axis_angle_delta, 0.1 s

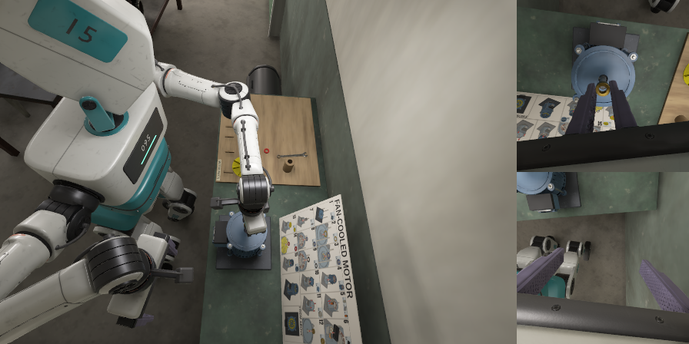R 309 -315 357, 0 0 -100, 0 -100 0, 128. L 465 -98 228, 1 0 -100, -47 88 0, 23. Base. Camera 475 -338 1019, -2 47 -88, 97 22 9

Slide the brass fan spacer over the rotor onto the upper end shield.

left position: 0.1 0.1 -1.9; gripper: 1.8
base: 0.0 0.0 0.0
